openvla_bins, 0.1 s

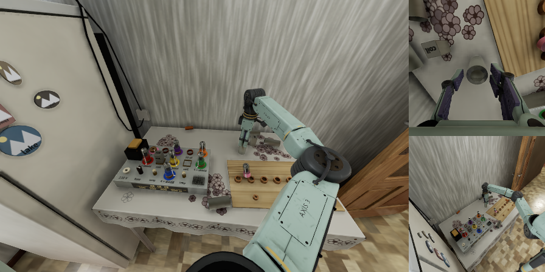R 218 23 744, 0 79 61, -42 56 -72, 56. Base. Head 20 38. Camera 566, 0 -79 -62

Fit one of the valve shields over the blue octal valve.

128 129 129 128 128 128 118 128 128 128 128 128
